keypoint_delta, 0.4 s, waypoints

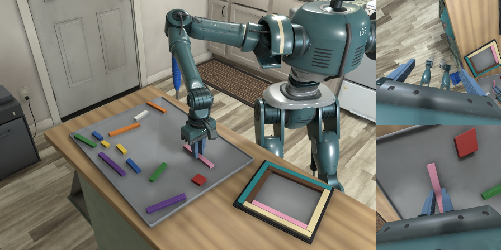R 34 717 823, 0 100 0, -77 0 -64, 16. L 641 420 671, 0 100 0, -99 0 -15, 110. Base. Camera 1602, 0 59 81, 100 0 0

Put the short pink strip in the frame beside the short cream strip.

R501485499494500497505500504 B500500500
